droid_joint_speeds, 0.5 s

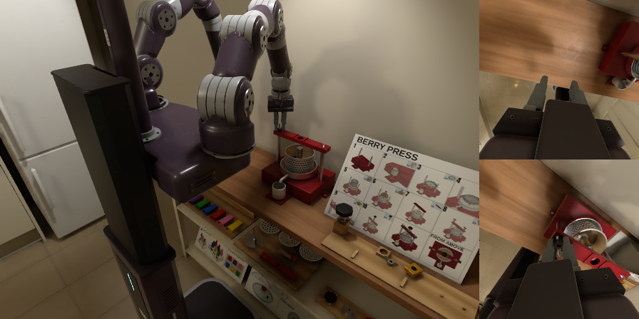R joints -24 47 23 71 0 38 -20, 499 5 1027, 1 1 -100, 69 -72 0, 17. L joints 3 33 23 106 0 17 0, 417 209 1033, 1 0 -100, 6 -100 0, 45. Torso joints 888. Base. Camera -337 -653 1539, 58 62 -53, 71 -70 -4

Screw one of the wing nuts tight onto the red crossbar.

[0.01, 0.01, 0.00, -0.01, 0.02, 0.01, 0.81, 0.88, 0.00, 0.00, 0.00, 0.00, 0.00, 0.00, 0.00, 0.52, 0.000, 0.000, 0.000, 0.000]
